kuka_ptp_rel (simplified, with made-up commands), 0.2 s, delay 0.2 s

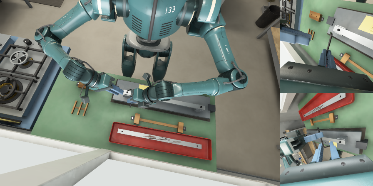R joints 54 53 -50 116 -80 72 54, 408 -105 208, 1 68 -73, -1 -73 -68, 22. L joints 76 29 -81 104 -92 59 -102, 432 -45 174, 3 -60 -80, -11 79 -60, 4. Torso joints 427. Base. Camera 610 -11 770, -36 1 -93, -14 99 6

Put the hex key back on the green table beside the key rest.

R: PTP_REL {A1 0.15, A2 -0.43, A3 -0.20, A4 0.02, A5 -0.35, A6 -0.06, A7 0.44}
L: PTP_REL {A1 -0.43, A2 0.36, A3 0.12, A4 0.31, A5 -0.11, A6 -0.89, A7 -0.61}
L: GRIP(0.0)
